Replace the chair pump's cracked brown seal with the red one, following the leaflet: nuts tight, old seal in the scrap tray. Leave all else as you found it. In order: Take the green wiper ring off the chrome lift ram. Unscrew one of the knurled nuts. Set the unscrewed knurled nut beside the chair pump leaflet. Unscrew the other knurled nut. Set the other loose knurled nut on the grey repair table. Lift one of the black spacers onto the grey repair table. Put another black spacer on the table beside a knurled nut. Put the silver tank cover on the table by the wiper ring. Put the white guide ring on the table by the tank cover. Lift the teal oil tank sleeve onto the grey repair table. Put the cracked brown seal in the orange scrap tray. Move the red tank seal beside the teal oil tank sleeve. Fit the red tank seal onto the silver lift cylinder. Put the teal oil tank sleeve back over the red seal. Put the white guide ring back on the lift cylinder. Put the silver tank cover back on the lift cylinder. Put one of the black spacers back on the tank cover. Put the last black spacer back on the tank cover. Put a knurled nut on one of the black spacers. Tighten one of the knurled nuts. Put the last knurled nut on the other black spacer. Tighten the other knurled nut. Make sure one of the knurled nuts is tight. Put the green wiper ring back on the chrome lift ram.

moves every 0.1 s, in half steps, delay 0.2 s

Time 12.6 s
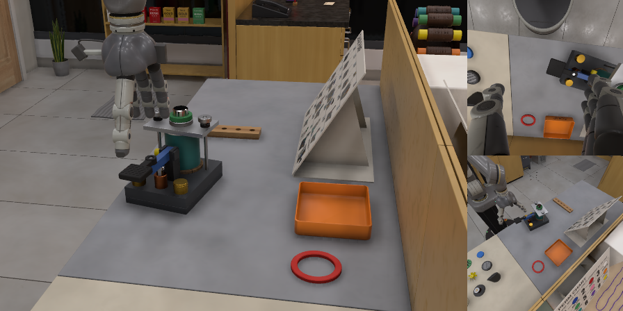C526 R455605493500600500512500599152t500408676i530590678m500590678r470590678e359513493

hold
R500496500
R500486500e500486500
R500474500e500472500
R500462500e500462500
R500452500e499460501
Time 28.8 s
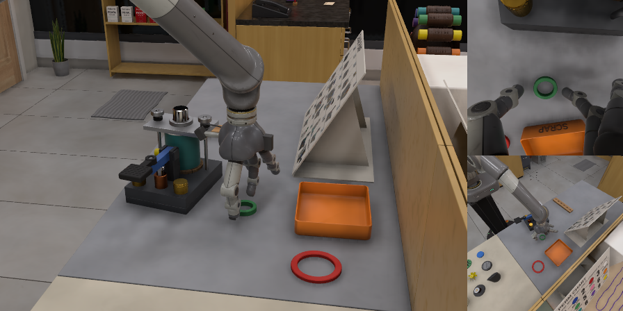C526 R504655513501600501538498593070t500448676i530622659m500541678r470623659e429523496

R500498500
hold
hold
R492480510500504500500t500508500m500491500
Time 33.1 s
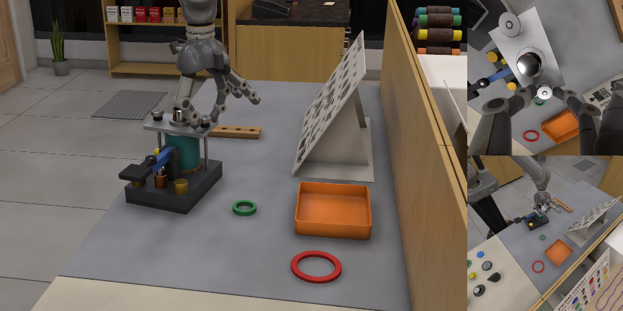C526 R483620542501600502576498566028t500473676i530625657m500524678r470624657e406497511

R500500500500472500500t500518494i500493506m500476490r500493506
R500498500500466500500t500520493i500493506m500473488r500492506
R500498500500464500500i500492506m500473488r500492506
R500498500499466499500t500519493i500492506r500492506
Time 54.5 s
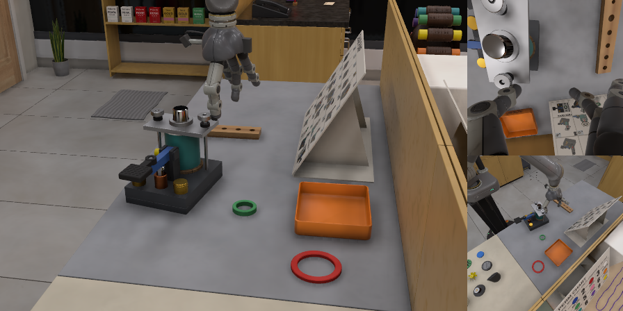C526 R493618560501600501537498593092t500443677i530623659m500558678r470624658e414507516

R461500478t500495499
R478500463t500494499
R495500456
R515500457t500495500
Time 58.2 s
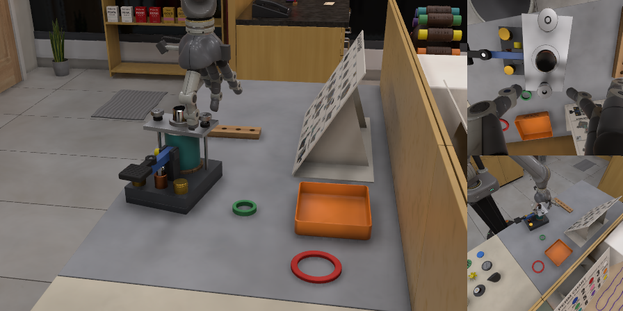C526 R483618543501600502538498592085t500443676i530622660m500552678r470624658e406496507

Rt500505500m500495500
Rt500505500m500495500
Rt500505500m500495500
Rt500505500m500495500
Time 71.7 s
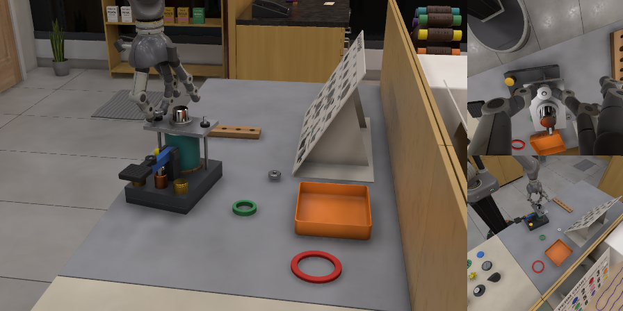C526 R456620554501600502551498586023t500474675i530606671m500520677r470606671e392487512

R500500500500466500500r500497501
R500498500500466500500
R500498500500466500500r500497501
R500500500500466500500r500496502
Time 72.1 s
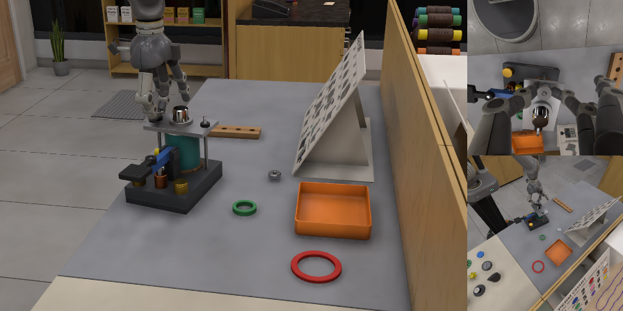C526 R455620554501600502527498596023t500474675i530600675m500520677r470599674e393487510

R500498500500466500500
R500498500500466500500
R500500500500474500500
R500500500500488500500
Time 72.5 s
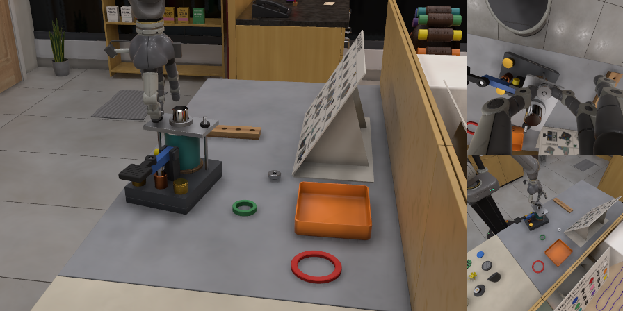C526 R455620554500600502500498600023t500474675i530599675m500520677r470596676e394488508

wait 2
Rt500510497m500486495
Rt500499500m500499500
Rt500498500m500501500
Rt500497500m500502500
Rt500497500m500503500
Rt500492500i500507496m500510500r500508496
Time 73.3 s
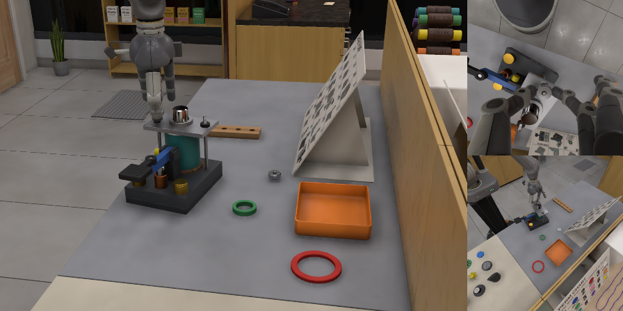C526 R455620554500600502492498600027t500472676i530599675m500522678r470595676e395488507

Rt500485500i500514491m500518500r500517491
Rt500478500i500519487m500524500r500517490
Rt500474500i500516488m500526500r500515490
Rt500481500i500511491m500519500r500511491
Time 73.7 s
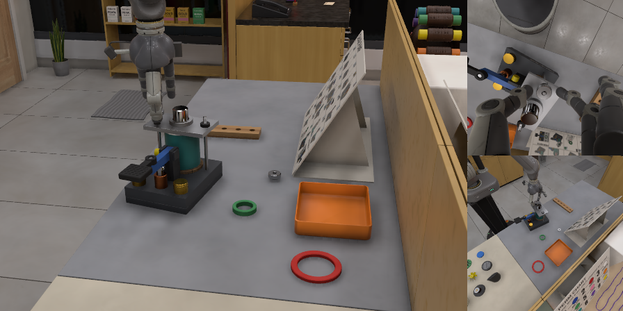C526 R455620554500600502492498600051t500461676i530609669m500536678r470607671e395488507

Ri500507495r500511491
Ri500504497
hold
hold
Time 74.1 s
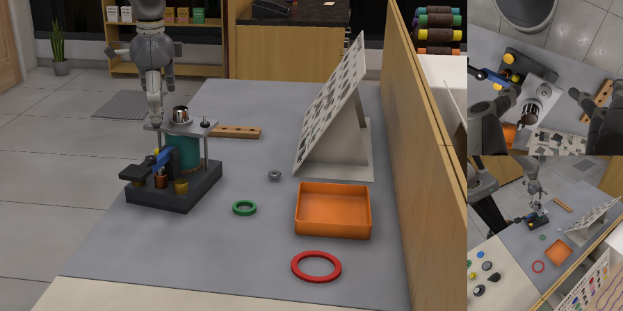C526 R455620554500600502492498600094t500440676i530623658m500557678r470622660e395488507

R501498501500504500500r500501499
R503498506500514500500
R504500510500522500500
R505500514500526500500
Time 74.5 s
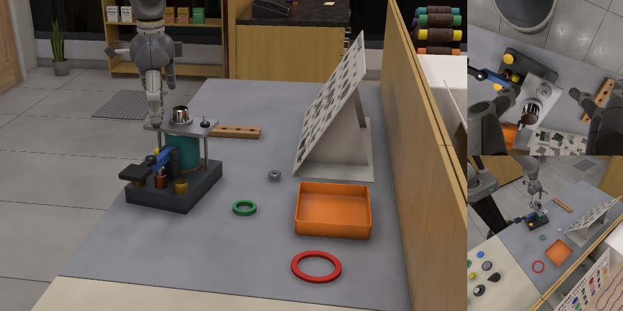C526 R456620555500600502494498600095t500439676i530624657m500558678r470624657e395488507

R508498515500528500500
R508498515500530500500
R505500514500528500500
R505498514500526500500
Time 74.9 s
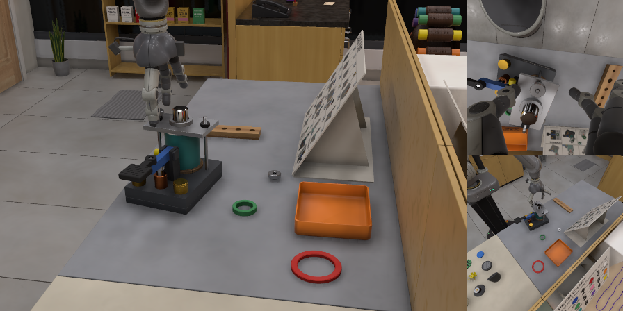C526 R457620558501600502515498599095t500439676i530624657m500558678r470624657e395488510

R505498512500524500500
R504500507500518500500
R505500509500512500500
R505498514
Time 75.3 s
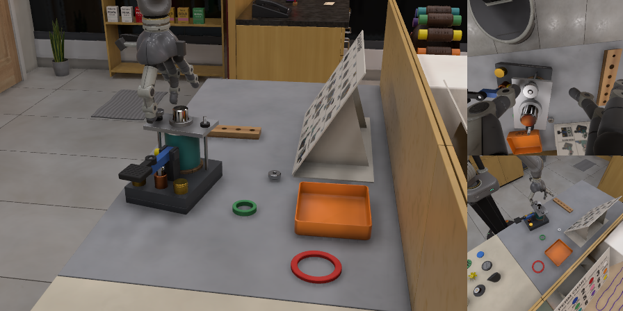C526 R458620560501600501535499594095t500439676i530624657m500558678r470624657e395489513

R515500514
R532500506
R542498511t500504500
R538500525
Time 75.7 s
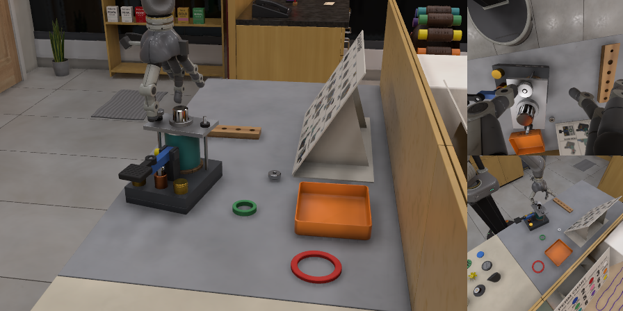C526 R460620563500600501538499592100t500435676i530624657m500558678r470624657e397491514

R519500536t500507500
R498500545
R475498541t500507500
R457500530
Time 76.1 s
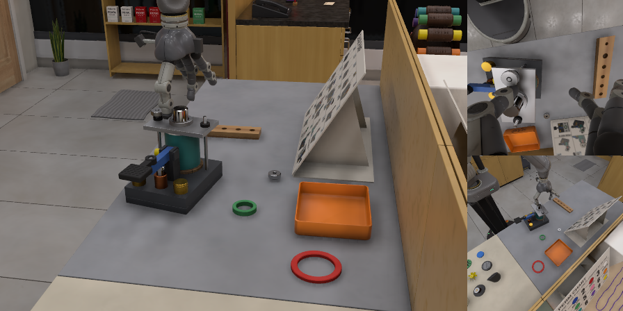C526 R467620568501600501537499593098t500437676i530624657m500558678r470624657e401495517

R445500514
R451500493t500497501
R466500474t500495501
R482500462t500494501
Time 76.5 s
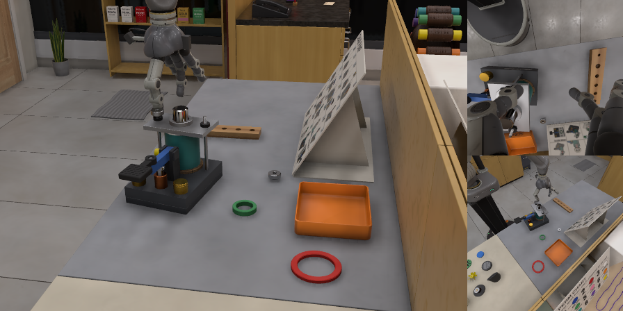C526 R459619573501600501537499593090t500445676i530624657m500558678r470625657e399493520

R501500456t500493500
R522500456t500493500
R544500465t500494499
R553500484t500498499
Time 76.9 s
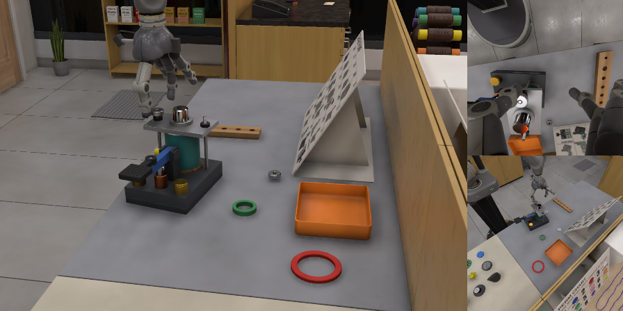C526 R455619567501600501538498592092t500443677i530624657m500558678r470625657e395490516

R546500507
R536498524t500503500
R517498536t500504500
R499500544t500505501
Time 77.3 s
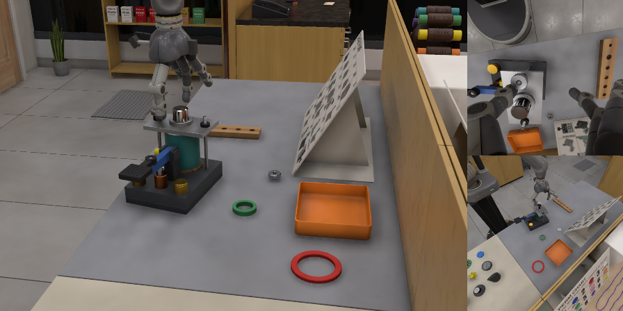C526 R465619564500600501538499592101t500434675i530624657m500558678r470625657e399493515

R477500543t500506501
R456500535t500506501
R440502517t500503500
R445500493t500497500
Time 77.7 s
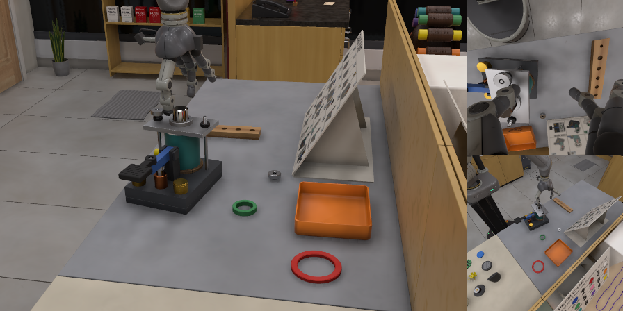C526 R466619572501600501536498593093t500442676i530624657m500558678r470625657e401495519

R465500473t500495500
R484500461t500495499
R502500455t500494499
R522500456t500493499
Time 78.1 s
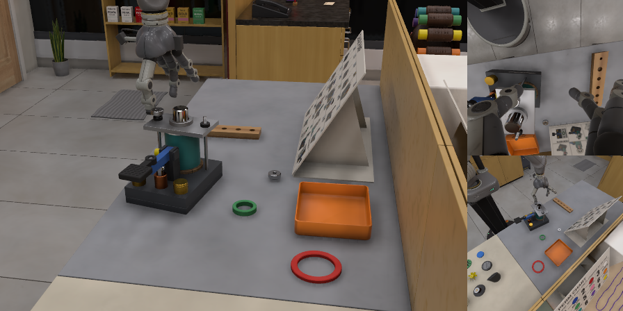C526 R456619571501600501538498593091t500444676i530624657m500558678r470625657e396491518

R541500465t500494500
R553500484t500498500
R546500507t500501500
R536498524t500503500e519518521
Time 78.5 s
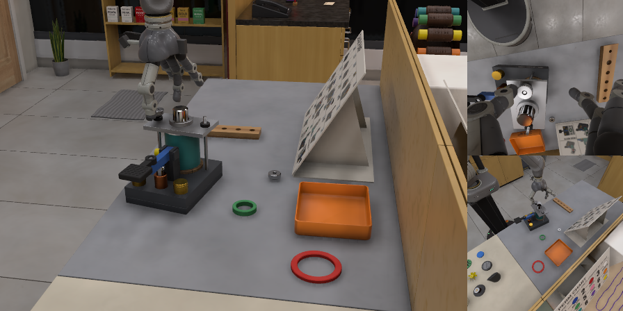C526 R460619563501600501539498592100t500435675i530624657m500558678r470625657e396490514

R517498536t500504501
R499500544t500505501
R478500541t500507501
R456500535t500506500
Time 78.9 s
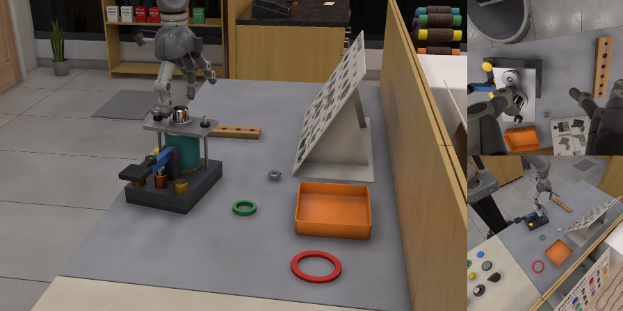C526 R467619567501600501537499593101t500434675i530624657m500558678r470625657e401494518

R440500520t500503500
R445500493t500497500
R463502471t500496500
R484500461t500495500
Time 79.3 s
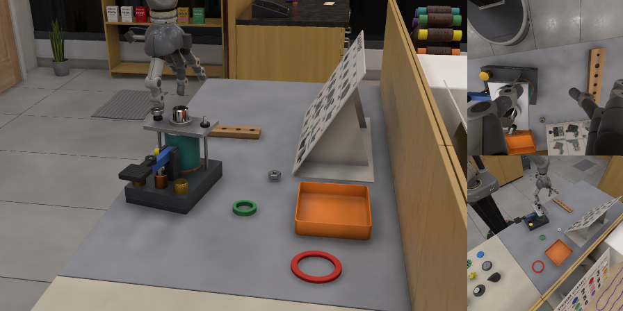C526 R459619574501600501537499593091t500444676i530624657m500558678r470625657e398493520

R502500458t500493500
R523500457t500493500
R543500464t500493500
R553500482
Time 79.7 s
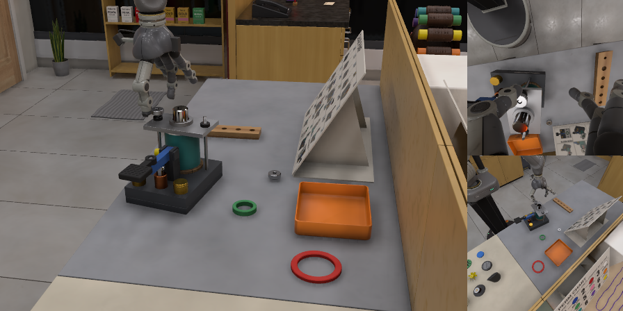C526 R455619566500600501539499592094t500440676i530624657m500558678r470625657e394489517

R546500507t500502500
R534500526t500503500
R517500536t500504500
R498498542t500506500
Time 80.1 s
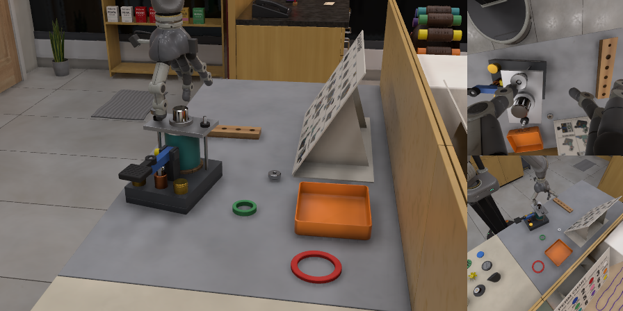C526 R465619564500600501538499592101t500434676i530624657m500558678r470625657e399492516

R488500538t500506500
R483500523t500506500
hold
hold
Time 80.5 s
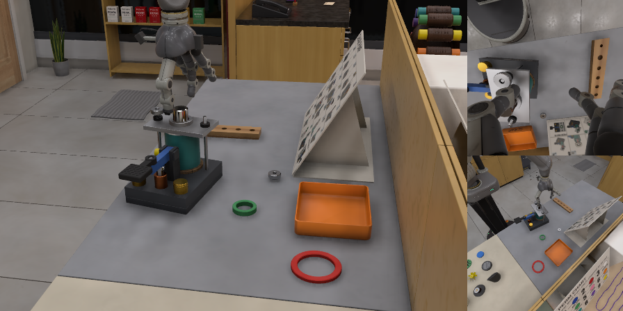C526 R467619571501600501536499593095t500440676i530624657m500558678r470625657e401495519

Rt500498500
hold
R484500503t500497500
R466500510t500496500
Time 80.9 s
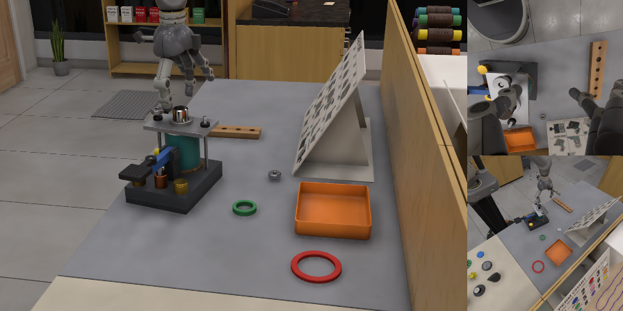C526 R466619572501600501537499593092t500443676i530624657m500558678r470625657e400495520

R453500505t500495500
R451502490t500493500
R465502473t500492500
R482500457t500491500
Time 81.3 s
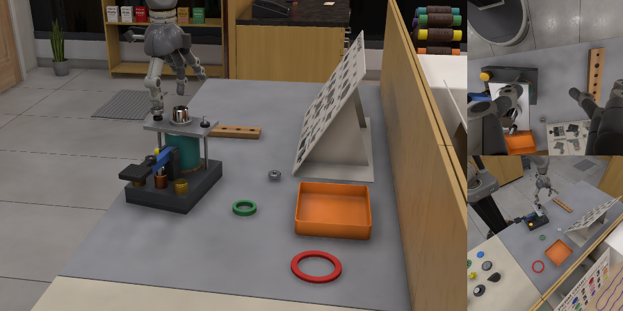C526 R459619573501600501537498593091t500444676i530624657m500558678r470625657e398493520

R504500453t500491500
R525500456
R541500468
R547500487
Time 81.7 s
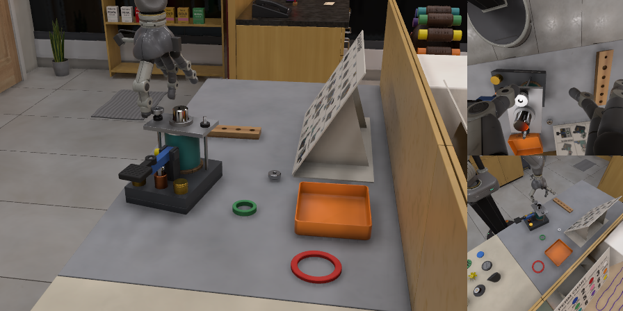C526 R456619566501600501538498592099t500436676i530624657m500558678r470625657e394489516

R542500508t500502500
R533498524t500503500
R517500536t500505500
R495500542t500506500
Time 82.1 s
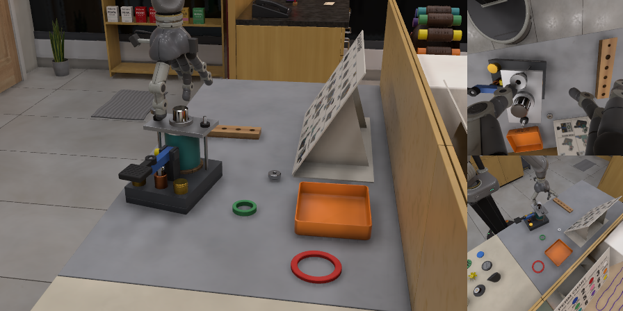C526 R466619564500600501538499592101t500433676i530624657m500558678r470625657e399492515

R474500540t500506500
R453500532t500506500
R438500515
R447500492t500497500
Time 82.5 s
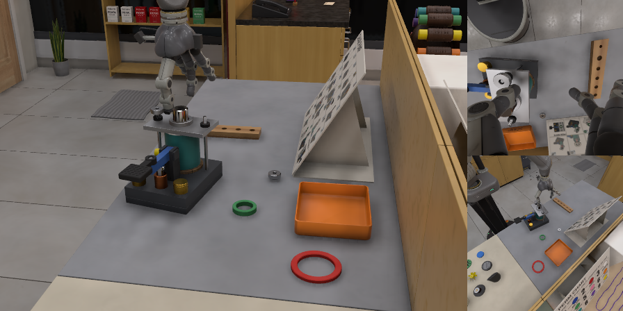C526 R466618572501600501536498593093t500442676i530624657m500558678r470625657e401495519

R465500470t500495500
R484500458t500495500
R502500455t500493500
R525500456t500493500
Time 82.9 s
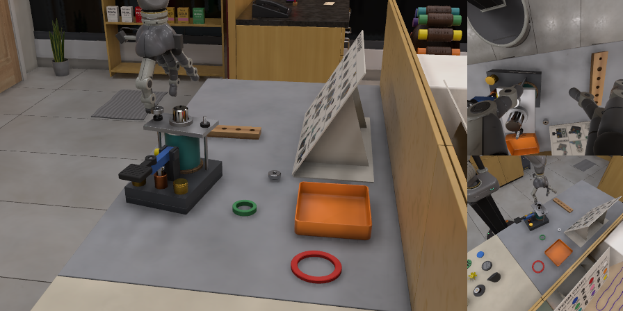C526 R455618570501600501538498593091t500444676i530624657m500558678r470625657e395491518

R546500467t500494500
R552500486
R543500509t500502500
R533500524t500504500
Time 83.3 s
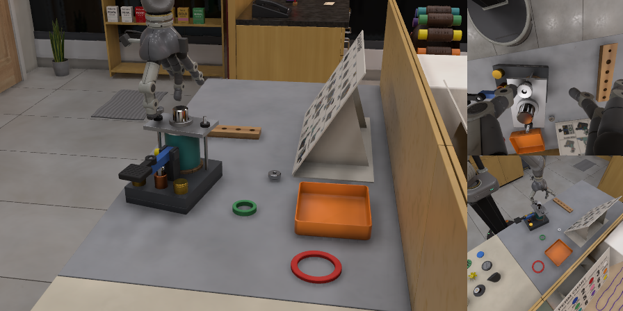C526 R461618563501600501539498592101t500434676i530624657m500558678r470625657e396490515

R517500536t500505500
R496500544t500506501
R475500541t500506501
R453500532t500506501
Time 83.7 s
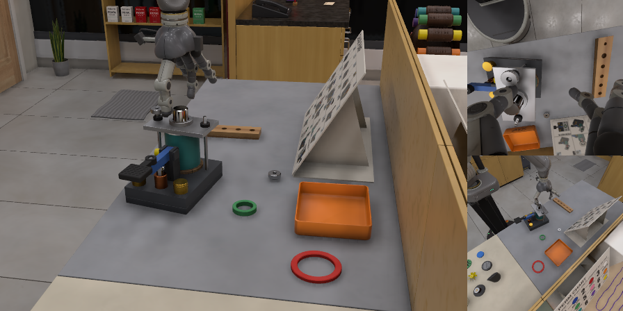C526 R467618567500600501538499593100t500434675i530624657m500558678r470625657e401494517

R440502514t500502500
R448500490
R463500471t500496499
R482500459t500495499
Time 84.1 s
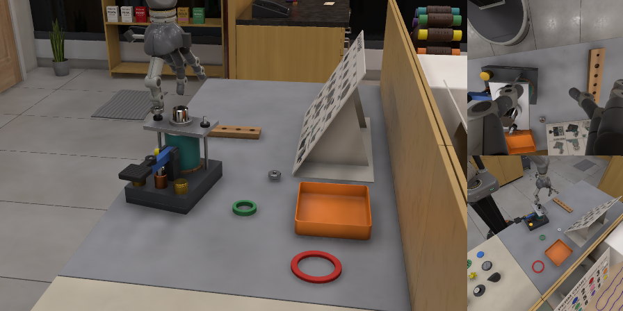C526 R459618573501600501537499593090t500445676i530624657m500558678r470625657e398493520

R504500456t500495500
R525500459t500495500
R542500472
R549500488
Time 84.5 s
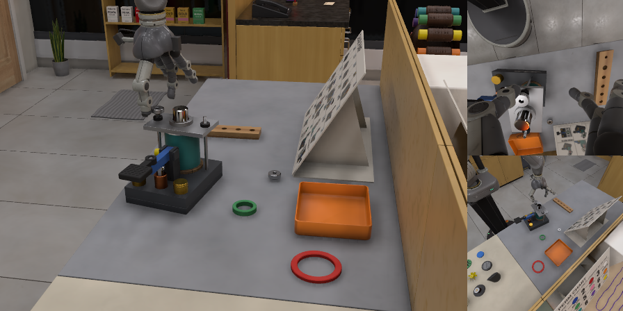C526 R456618565501600501538499592097t500438676i530624657m500558678r470625657e394489516

R542500511t500504500
R531500526
R515500535t500505500
R495500542
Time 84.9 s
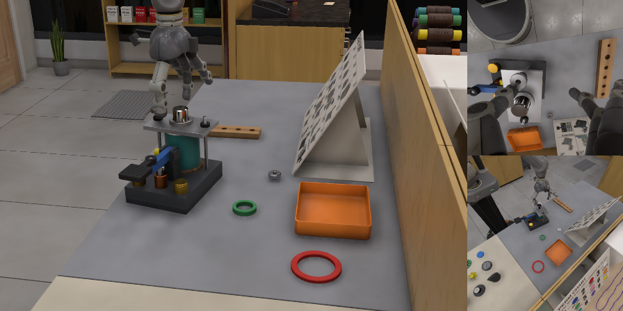C526 R466618564500600501538499593099t500436675i530624657m500558678r470625657e399492515

R475500538t500504501
R456502529
R449500509t500498500
R454500488t500496500
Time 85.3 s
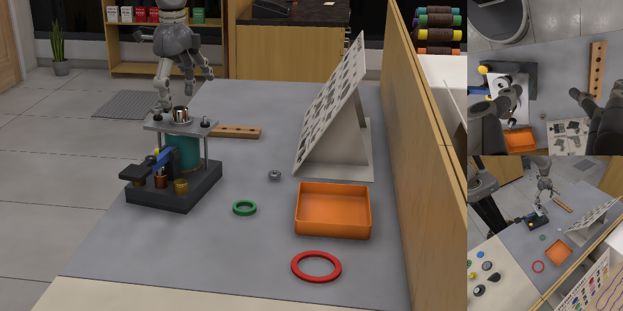C526 R464618573501600501537499593091t500444676i530624657m500558678r470625657e400495519

R467500473t500495500
R484500461t500494500
R504500456t500494500
R525500459t500495499
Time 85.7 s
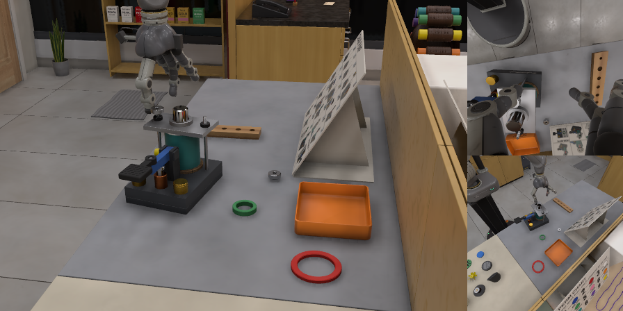C526 R455618570501600501538498593093t500442676i530624657m500558678r470625657e395491518

R526500466
R510500478t500502500
R491498478
R486496470t500503500
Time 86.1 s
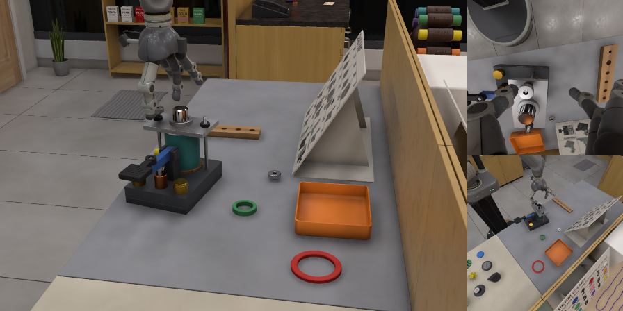C526 R459618562501600502538498592099t500436675i530624657m500558678r470625657e395489514

R489496467
R489498470
R491496481
R496498493
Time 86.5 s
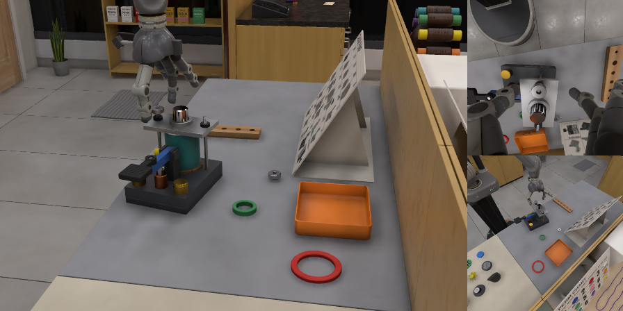C526 R456618556501600502538498593096t500439675i530624657m500558678r470625657e393487511

R499500499
hold
hold
Rt500504501m500495500
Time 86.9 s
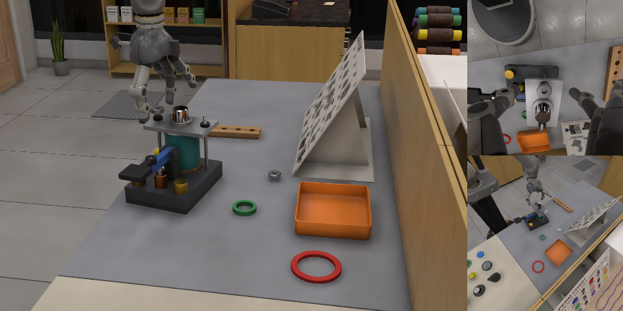C526 R456618554501600501538498593096t500439675i530624657m500558678r470625657e391486510

hold
Rt500504500m500495500
Rm500495500
Rt500502500m500495500
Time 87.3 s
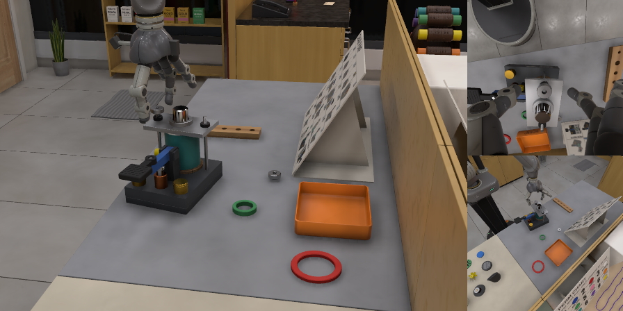C526 R456617554501600501538498593089t500442676i530624657m500554678r470625657e391486510

Rt500502500m500495500
Rt500505500m500495500
Rm500495500
Rt500505500m500495500
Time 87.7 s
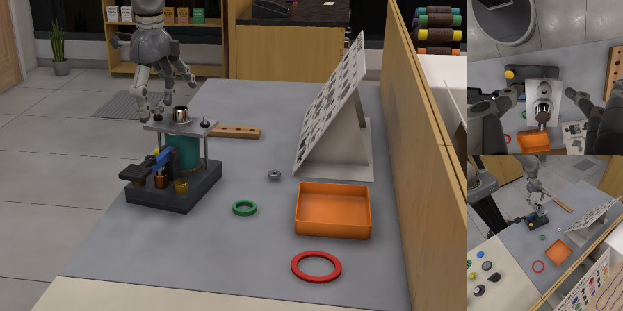C526 R456617554501600501538498593082t500444676i530624657m500549678r470625657e391486510

Rt500505500m500495500
Rt500505500m500495500
Rt500505500m500495500
Rt500505500m500495500
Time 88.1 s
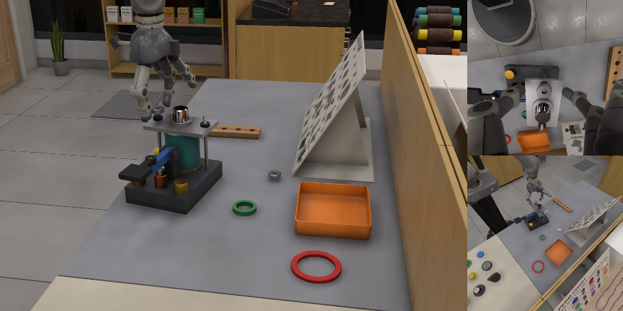C526 R456617554501600501538498593070t500450676i530624657m500543678r470625657e391486510

Rt500505500m500495500
Rt500505500m500495500
Rt500505500m500495500
Rt500505500m500495500
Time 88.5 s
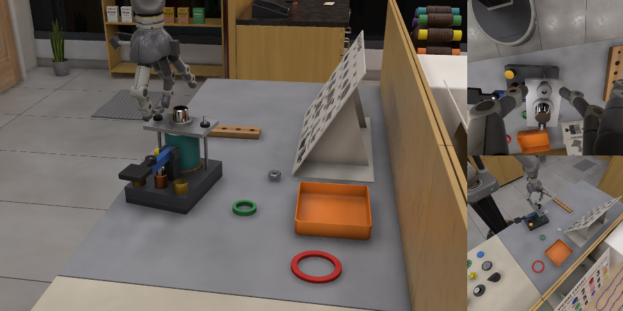C526 R456617554501600501538498593059t500455676i530624657m500537678r470625657e391486510

Rt500505500m500495500
Rt500505500m500495500
Rt500505500m500495500
Rt500505500m500495500
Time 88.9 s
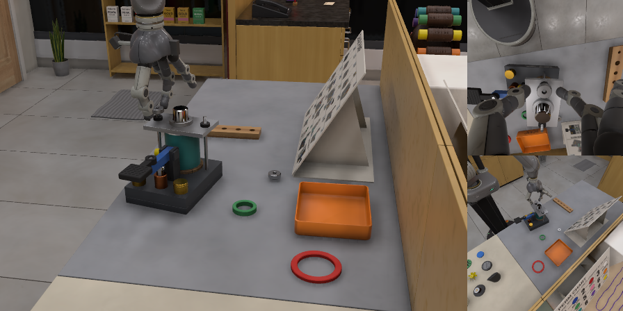C526 R456617554501600501538498593049t500460676i530624657m500532678r470625657e391486510

Rt500505500m500495500
Rt500505500m500495500
Rt500505500m500495500
Rt500505500m500495500
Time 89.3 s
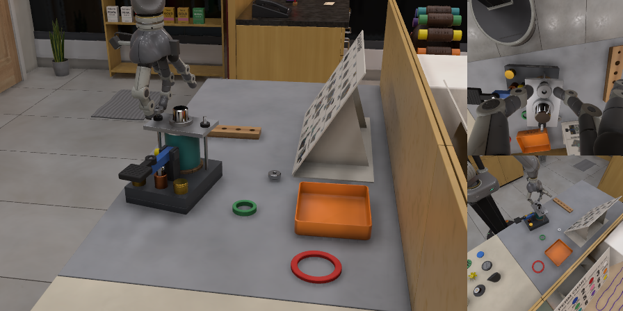C526 R456617554501600501538498593036t500466676i530624657m500525678r470625657e391486510

Rt500505500m500495500
Rt500505500m500499500
Rt500501500m500497499
Rt500505498i500499501m500490496r500497502
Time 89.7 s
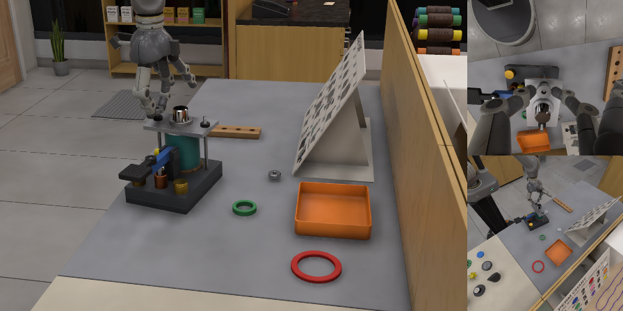C526 R456617554501600501538498593027t500471676i530624657m500522679r470625657e391486510

Rt500509497i500495505m500483494r500493506
Rt500511496i500491508m500481492r500492506
R499496499i500492507m500482493r500492506
R499494499t500511496i500492506m500482493r500492506
R499494499i500492506r500492505
